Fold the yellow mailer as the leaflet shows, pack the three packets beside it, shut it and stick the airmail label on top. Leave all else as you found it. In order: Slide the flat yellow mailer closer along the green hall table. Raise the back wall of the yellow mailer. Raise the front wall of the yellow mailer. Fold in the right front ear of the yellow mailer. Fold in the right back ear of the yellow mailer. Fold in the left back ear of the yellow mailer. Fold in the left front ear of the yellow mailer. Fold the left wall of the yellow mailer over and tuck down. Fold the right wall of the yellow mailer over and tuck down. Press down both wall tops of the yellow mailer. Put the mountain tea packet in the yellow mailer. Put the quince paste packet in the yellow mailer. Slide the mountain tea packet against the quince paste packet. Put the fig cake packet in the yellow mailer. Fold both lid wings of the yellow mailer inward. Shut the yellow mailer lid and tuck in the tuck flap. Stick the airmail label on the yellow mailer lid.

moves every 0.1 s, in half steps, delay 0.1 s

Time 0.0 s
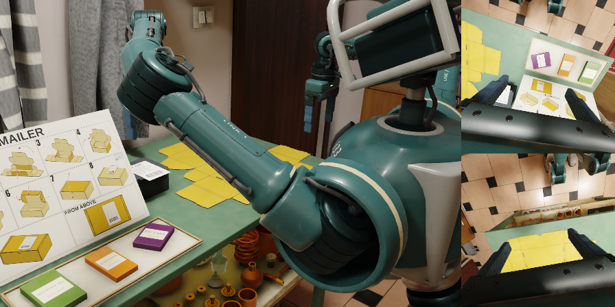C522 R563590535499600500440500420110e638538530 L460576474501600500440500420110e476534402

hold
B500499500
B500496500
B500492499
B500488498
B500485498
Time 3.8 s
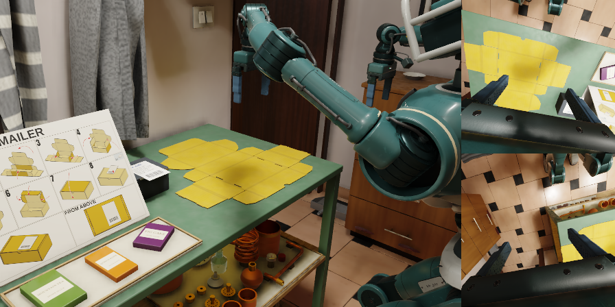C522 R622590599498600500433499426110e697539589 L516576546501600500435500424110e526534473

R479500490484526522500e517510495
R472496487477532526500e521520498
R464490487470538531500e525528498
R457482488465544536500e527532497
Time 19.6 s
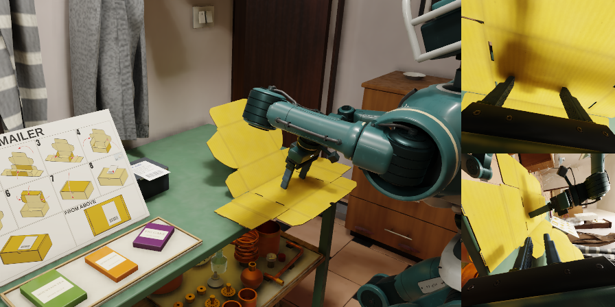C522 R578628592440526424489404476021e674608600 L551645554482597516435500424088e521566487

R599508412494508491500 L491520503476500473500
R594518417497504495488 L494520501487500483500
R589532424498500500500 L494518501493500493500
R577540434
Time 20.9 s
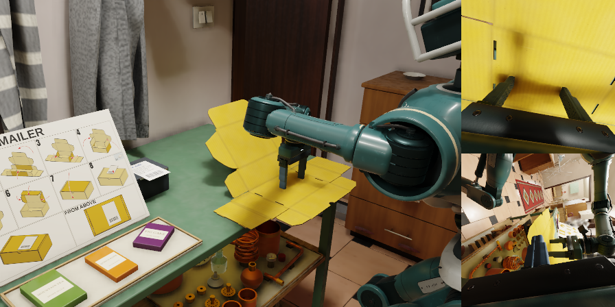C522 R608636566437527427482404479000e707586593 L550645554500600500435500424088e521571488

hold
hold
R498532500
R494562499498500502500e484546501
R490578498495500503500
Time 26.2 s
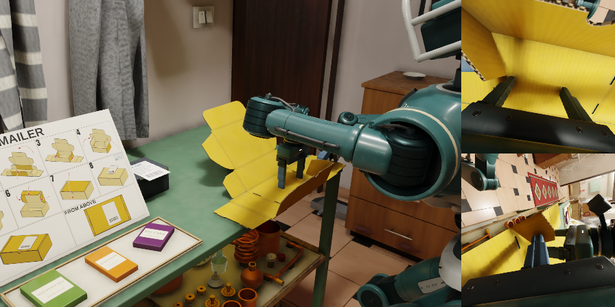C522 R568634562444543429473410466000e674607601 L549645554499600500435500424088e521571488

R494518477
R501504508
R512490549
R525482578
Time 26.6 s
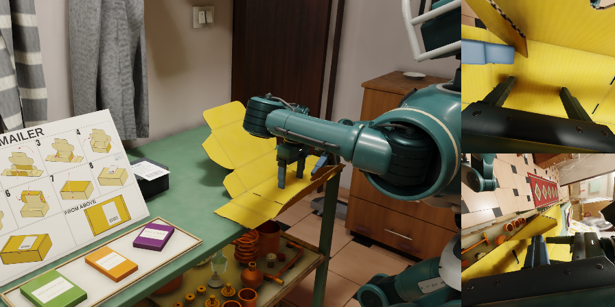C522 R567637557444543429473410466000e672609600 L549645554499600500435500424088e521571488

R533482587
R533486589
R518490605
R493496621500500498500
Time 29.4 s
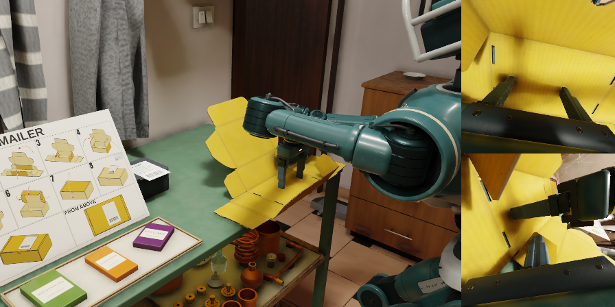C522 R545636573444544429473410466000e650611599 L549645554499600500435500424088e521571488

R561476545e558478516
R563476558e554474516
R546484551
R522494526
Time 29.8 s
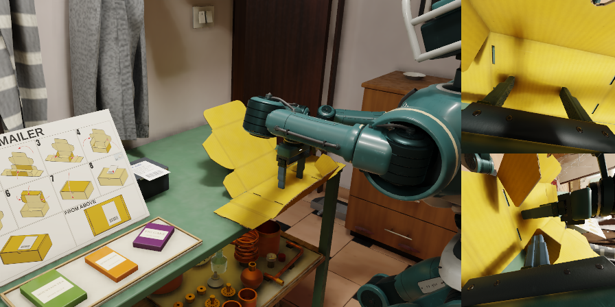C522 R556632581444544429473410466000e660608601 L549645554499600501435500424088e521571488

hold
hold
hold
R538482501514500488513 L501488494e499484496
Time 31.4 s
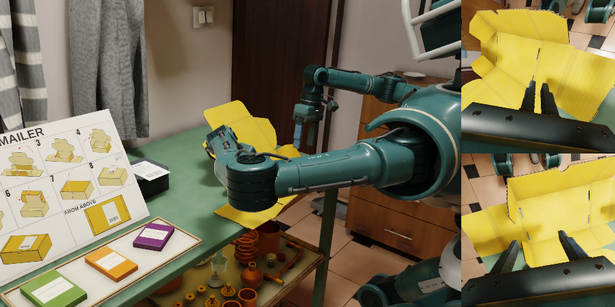C522 R557619565492599489439486422076e629580602 L517631517542574552454567441009e513579417

R462550453514500490500 L437510525514500488500
R473570467 L432528549502500500500e477514575
R483586479 L426546560495500505500e477514595
R494580489 L436544552493500505500
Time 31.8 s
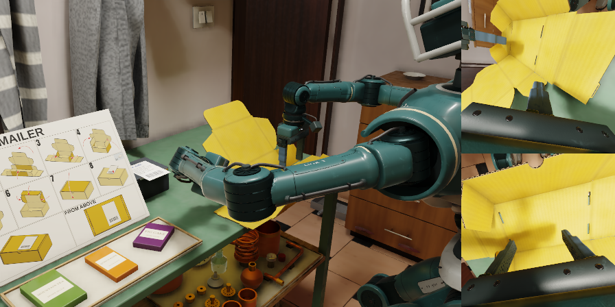C522 R548631555500600500438500421088e613582592 L501634521549561563463580452000e511585424

R497560495 L455536537495500505500
R498538498 L478518521497500504500
R500524498 L495506507
R500516500
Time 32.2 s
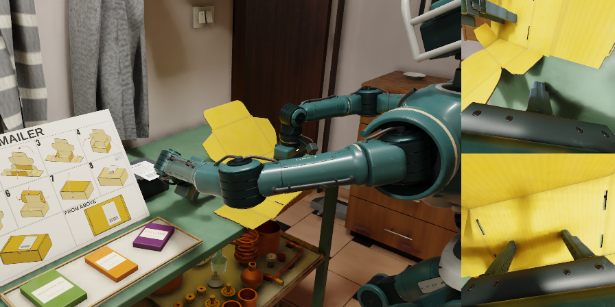C522 R547644554500600500438500421088e612589590 L491641530548564560460577450000e509588439

hold
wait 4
L498502502
hold
L498502502
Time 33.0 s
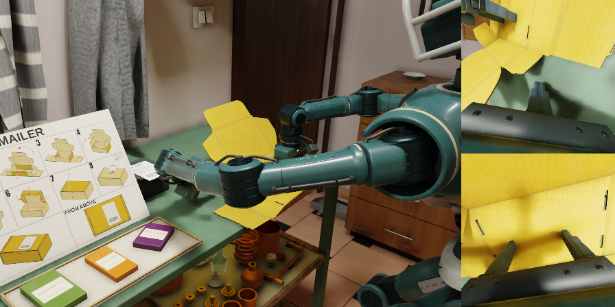C522 R547644554500600501438500421088e612589590 L491641530547564560460577450000e509589439

hold
hold
L523506529510500492500
L544510550519500485500
L544508538521500483500
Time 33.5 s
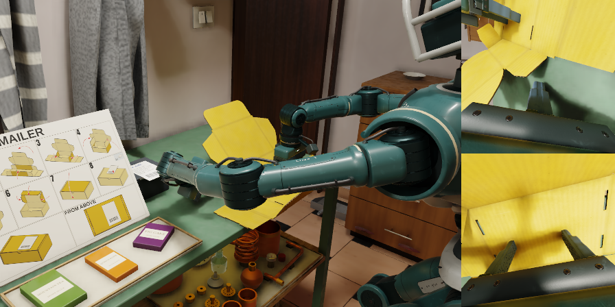C522 R547644554500600501438500421088e612589590 L494642534550559563463581454000e510590440

L535500510521500483500
L533486486515500486500e511532461
L532474471507500493500e512518445
L533466473505500497500e505494450
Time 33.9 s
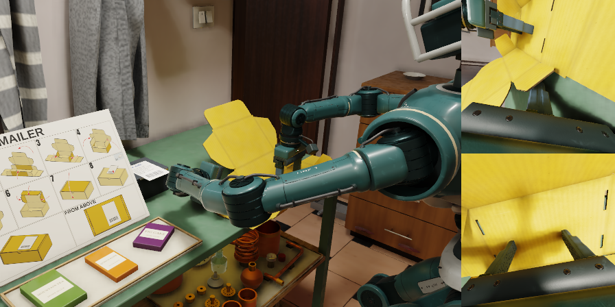C522 R547644554500600500438500421088e612589590 L503640535555545570472589464000e512598437

L534462482e504484456
L540468495e501486472
L546476506
L548488517
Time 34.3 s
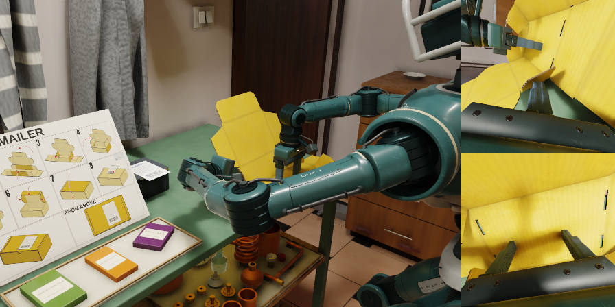C522 R547644554500600500438500421088e612589590 L511633532555544571473590466000e513595427

L546498526
L542508536
L535516541
L527526543
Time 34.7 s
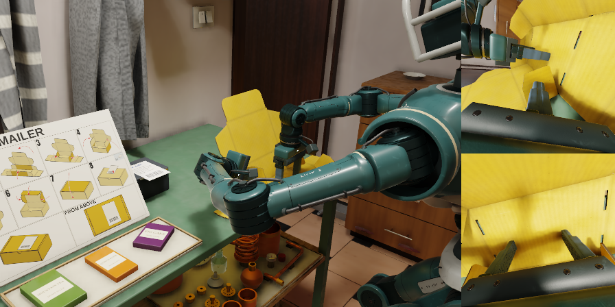C522 R547644554500600501438500421088e612589590 L521633538556544571473590466000e513596428

L519532542
L510522522
L501506496
L483488460e500480465
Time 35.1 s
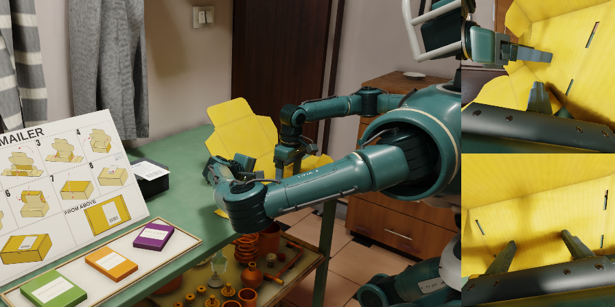C522 R547644554500600500438500421088e612589590 L525637544556544571473590466000e513599435

L468476429
L459476420
L460486418
L477496399
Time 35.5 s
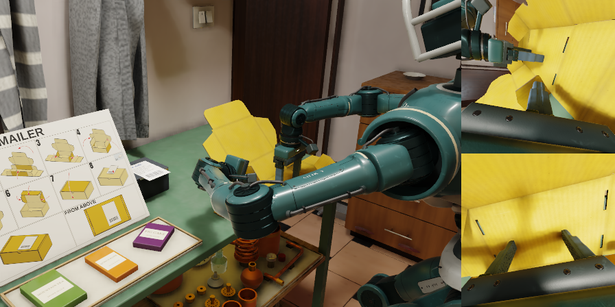C522 R547644554500600501438500421088e612589590 L518633529555544571473590466000e514595424

L505506381
L540514389
L571522407
L590534418
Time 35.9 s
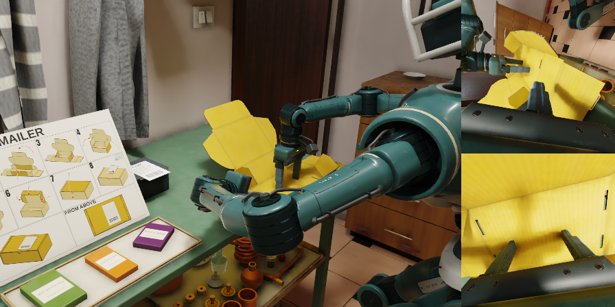C522 R547644554500600500438500421088e612589590 L525635503555544571473590466000e524587399

L591542431
L572534470
L549520513
L537510541
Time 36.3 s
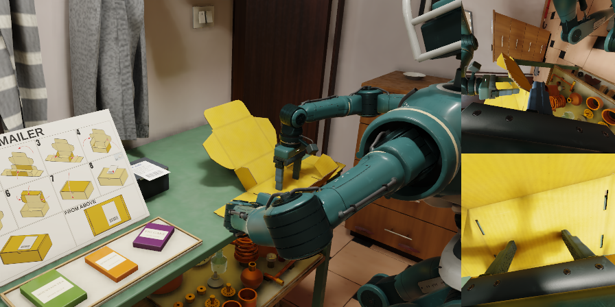C522 R547644554500600501438500421088e612589590 L541642495555544571473590466000e528583393

L530502550
L499488538e481510525
L469474525e484496520
L457466525e489502514
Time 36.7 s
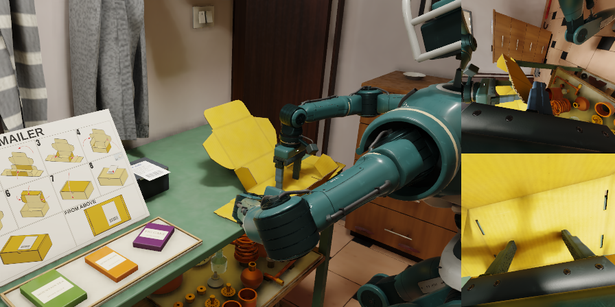C522 R547644554500600501438500421088e612589590 L543640503556544571473590466000e525587397

L464468530e486506520
L475474538e483510527
L483478548
L497488552
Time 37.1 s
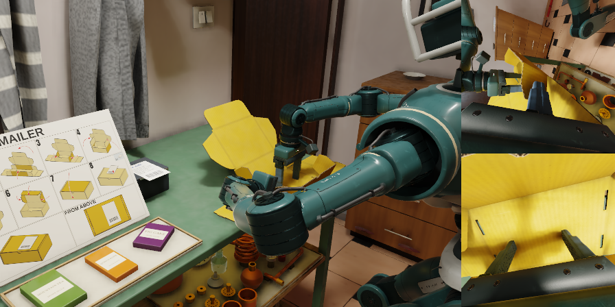C522 R547644554500600501438500421088e612589590 L536634510556544570473590466000e522588401

L509496554
L518506550
L527514545
L536522539
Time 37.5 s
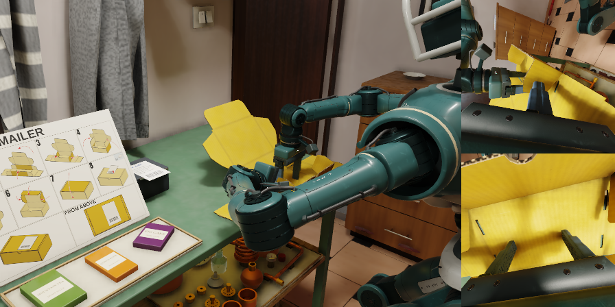C522 R547644554500600501438500421088e612589590 L539633522556544570473590466000e518592410

L539526531
L531524520
L513514506
L474498487
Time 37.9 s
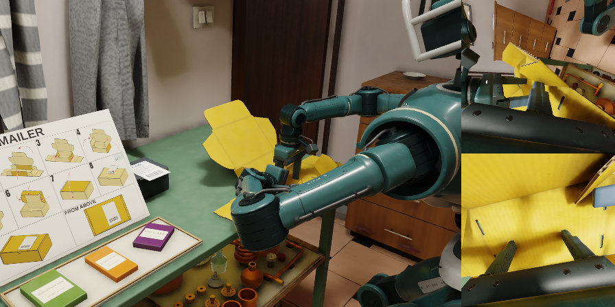C522 R547644554500600501438500421088e612589590 L546638527556544570473590466000e517596416

L439484467
R502516500 L429480451e508470465
L440482449e510472465
L465488469
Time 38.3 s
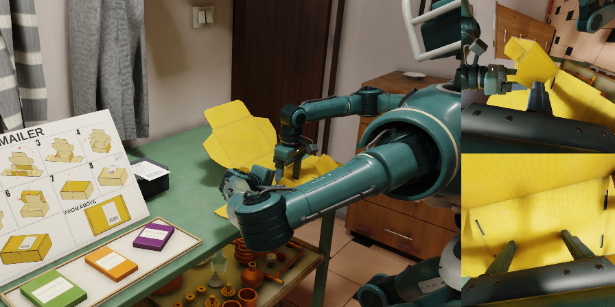C522 R547644554500600501438500421088e612589590 L534635519556544571473590466000e518592411

L490498490
hold
hold
hold
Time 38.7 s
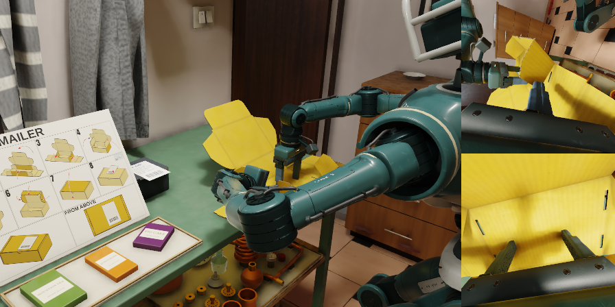C522 R547644554499600501438500421088e612589590 L532634516556544571473590466000e519591408

L492506464492490511514
L483512422484478522528
L476520382478466533500
L474530357473458540534
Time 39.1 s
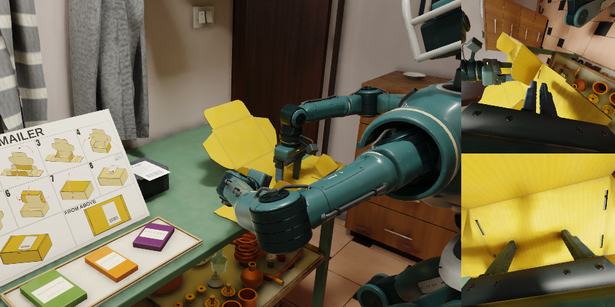C522 R547644554499600501438500421088e612589590 L529635505542555572467583455012e523585399

L477534368473460538500
L481542399479470529530
L487566445487484514500
L493588484495494503522
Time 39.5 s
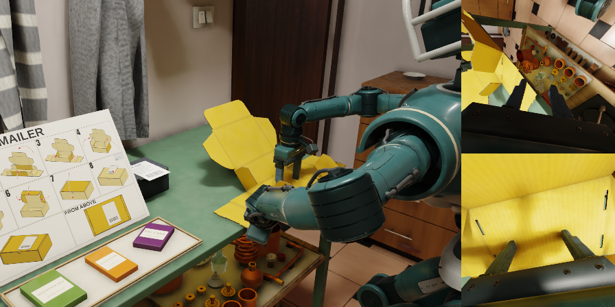C522 R547644554499600501438500421088e612589590 L525644479506574567463564433048e542567381

L491586505
L486568510
L470540523
L456516533
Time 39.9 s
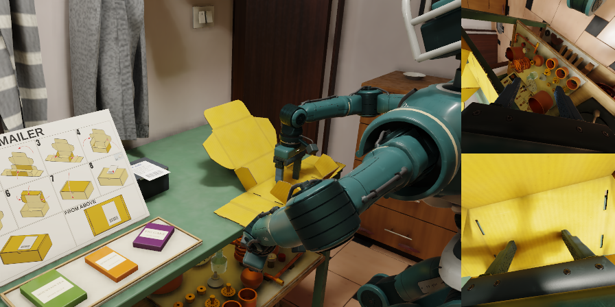C522 R547644554499600501438500421088e612589590 L522661480505574567464564432066e536574385

L465488524
L482466509
L492440501500502498500
L495422503501504494500
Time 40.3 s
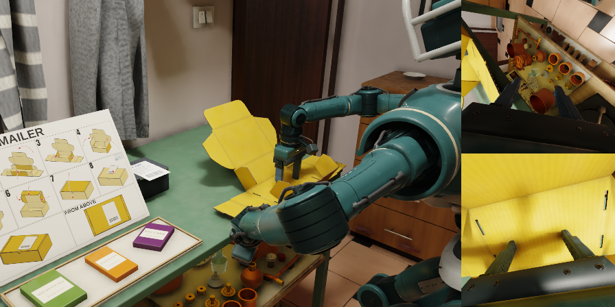C522 R546644554499600501438500422088e612589590 L516656484506574567464564432066e533577387

L502422513504510489500
L510430526509518485500
L508438538509522483500
L504442545507524481500
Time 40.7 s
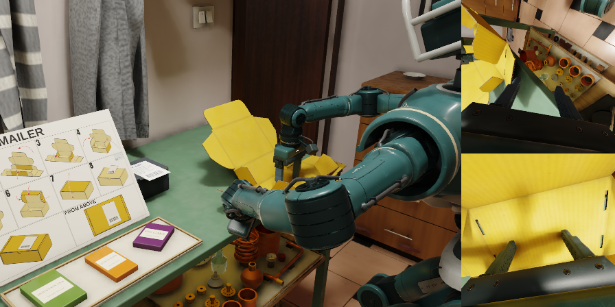C522 R546644554499600501438500422088e612589590 L518638489522570568463571440066e534575387

L499448553505526481500
L497454560503524484500
L499460565500522488500e448530566
L501464565497518493500
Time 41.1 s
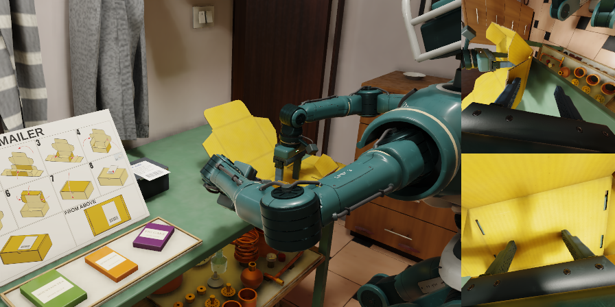C522 R546644554499600501438500422088e612589590 L518628499540564565462576448066e527581394

L511472567496512497500
L523482567498506498500
L532486573
L538490572500500500500
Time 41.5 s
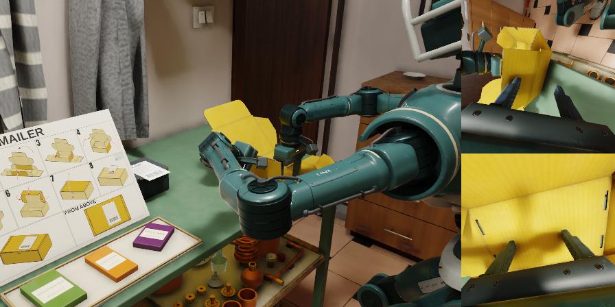C522 R546644554499600501438500422088e612589590 L521623514548564560460577450066e518585408

L525496545
L500500510
L466504463
R502508500 L440512426
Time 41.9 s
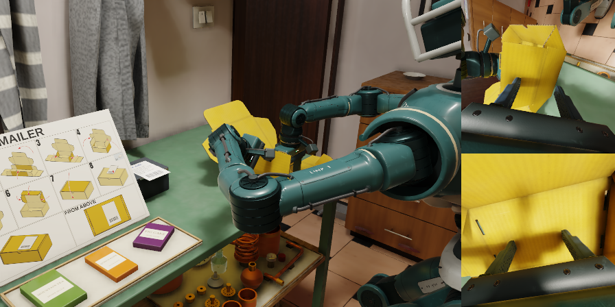C522 R546644554499600501438500422088e612589590 L522622519547564560460576450066e515586413

R502472502 L433534417
R503428505498498500503 L440552426
R506406509500490500500e502446511 L459550446
R512416512500476500505 L475538467e506496489
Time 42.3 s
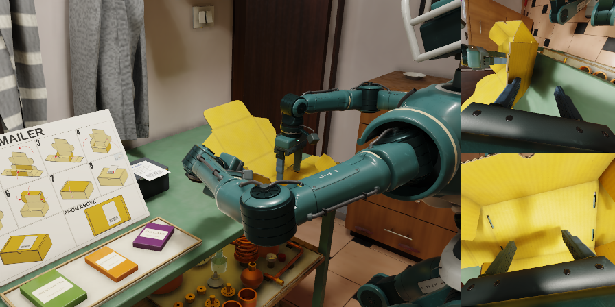C522 R547634554500600500439500421091e612586591 L510630504547564560460577450066e519586406

R519430518498454500500 L488520486
R524442523498436500503 L496506497
R528460527500430500500
R527476529502430500503
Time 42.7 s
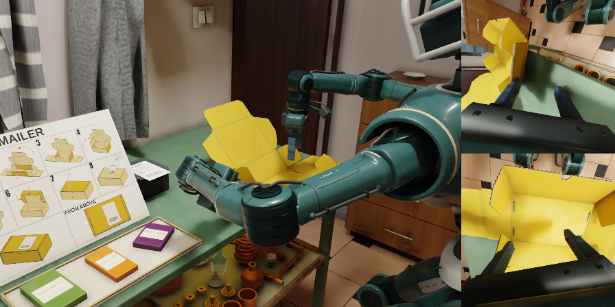C522 R552619558499600499474499403097e616577594 L508633501547564560460577450066e520586404

R525490533500428500500
R524500537500426500504 L500500500
R527506541502426500500
R529506544502426500503
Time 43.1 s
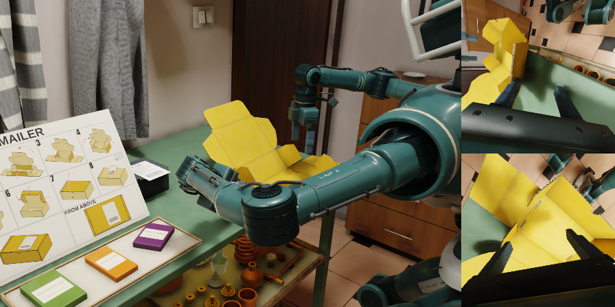C522 R558617566499600500529500404104e623576599 L508633501547564560460577450066e520586404

R525506541500430500500e537496519
R522504536500438500503
R516502527502452500500
R511502518502470500500
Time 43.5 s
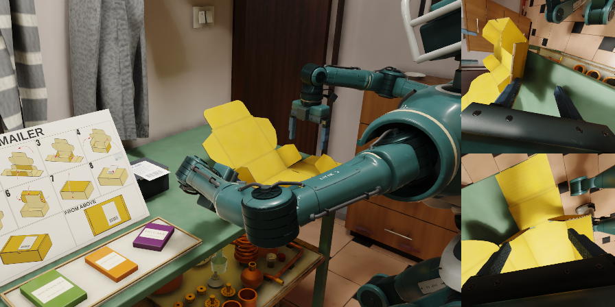C522 R563618575499600500571501430110e631576603 L508633501547564560460577450066e520586404

R505502509500486498500
hold
R500500500500500500500
hold
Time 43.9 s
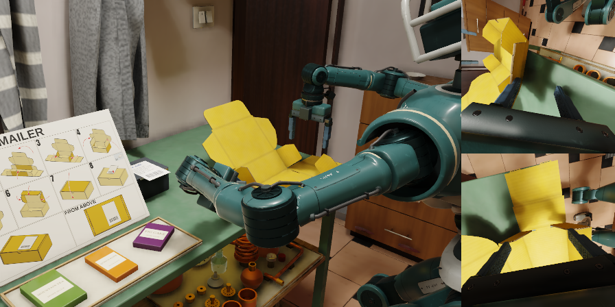C522 R564618576500600500578501438110e633576603 L508633501547564560460577450066e520586404

hold
hold
R500500498
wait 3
R501516494
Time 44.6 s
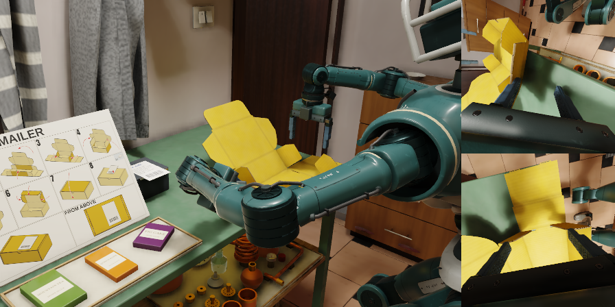C522 R564618576499600500578501437110e633576603 L508633501547564560460577450066e520586404

R502532490500498500500 L502498502
R501532494 L503498507
R500522500 L505494509
R500516500 L513482519
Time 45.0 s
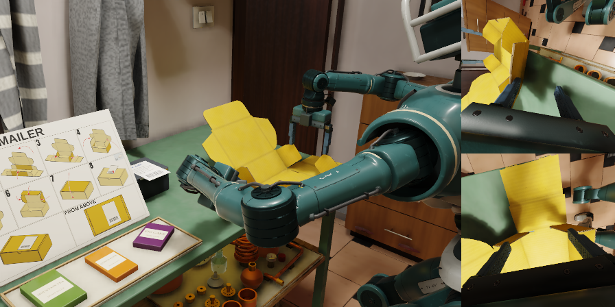C522 R564623575499600501578502438110e633579603 L509633502547564560460577450066e520586405

L521470528
L530464540
R502514498497500495486 L536460547
R501514496 L541466554
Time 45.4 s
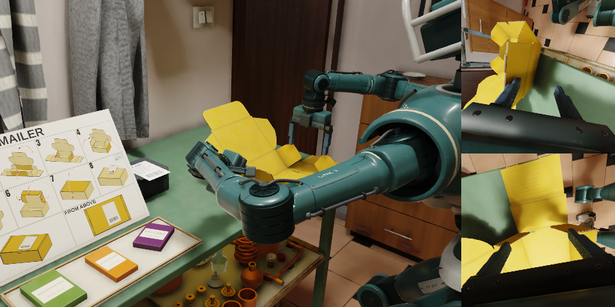C522 R564623575498600502578503438106e633579604 L515625510547564560460576450066e518586408

R501514494496500497475 L541476554e484500534
R499514494498500498500 L530486540e487494526
R499516494498500498478 L516494523e493498515
R497516493 L506498509
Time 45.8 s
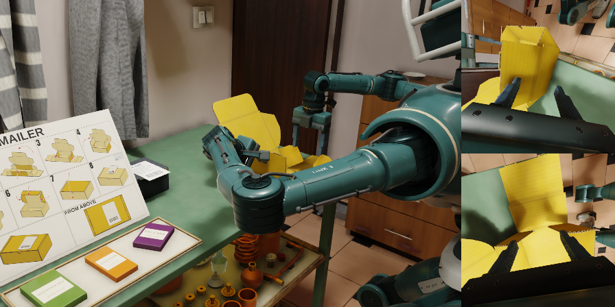C522 R564624574497600502578504437076e633579603 L522621518547565560460576450066e515585413

R497516493498498498481 L504500503
R499516494
R499516494498500498483
R497518493
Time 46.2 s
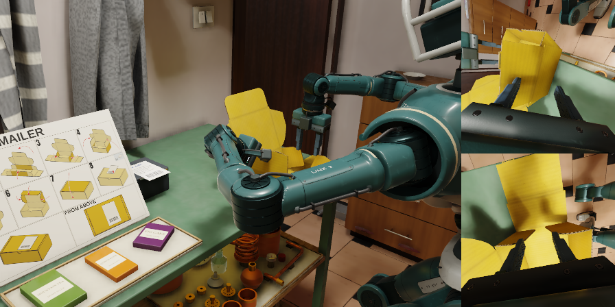C522 R563625573498600502578503438043e632580603 L523621519547564560460576450066e515586414

R497518493498500500484
R497520493
R497518495496500497487
R497522493
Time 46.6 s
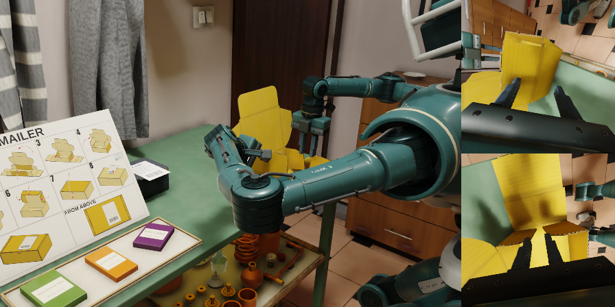C522 R563627571498600502578503438021e631580603 L523621519547564560460577450066e515585414

R495520493498500498491
R497524495499500496500
R496520497
R498518498498500498500
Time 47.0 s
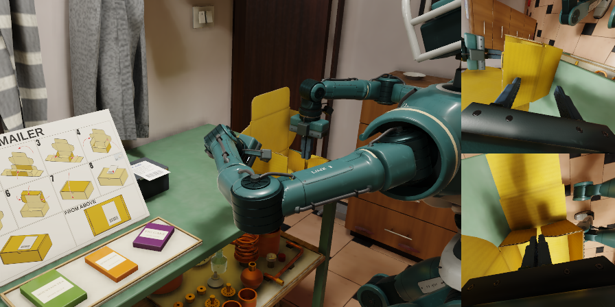C522 R562629570500600501578501438003e630582602 L523621519547564560460577450066e515585414

hold
hold
L506500513500502500497
L514498525500502500482
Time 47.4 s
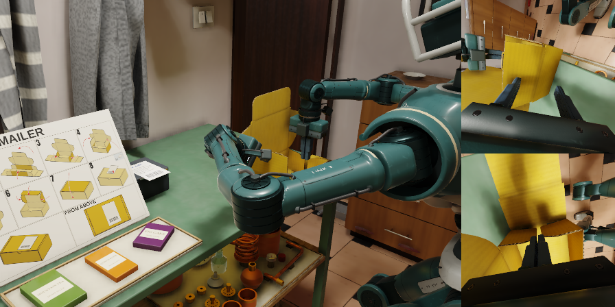C522 R562629570500600500578500438003e629582602 L523621519547564560460577450066e515585414

L516492525
L513490519498500500478
L511486516
L510486514500500500478
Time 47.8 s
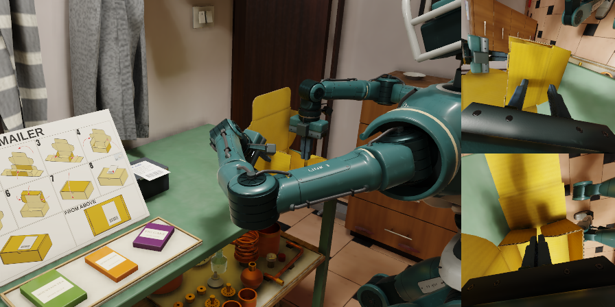C522 R562629570500600500578500438003e629582602 L527619524548565559459576450032e513586418

L508486512
L508492512500500498507
L508502512
L506512511500500500525
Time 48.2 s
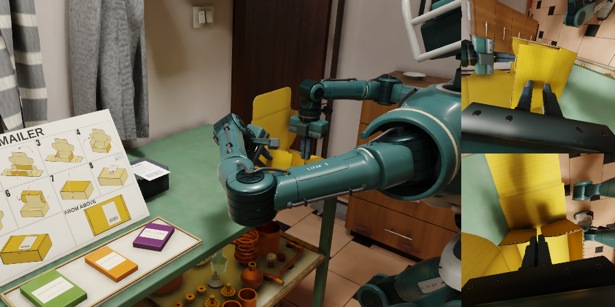C522 R562629570500600500578500438003e629582602 L528617527548564559460576450029e513586420

L508524512500500502500
L508532512495500505517
L508536512484500511500
L510534512475500518500
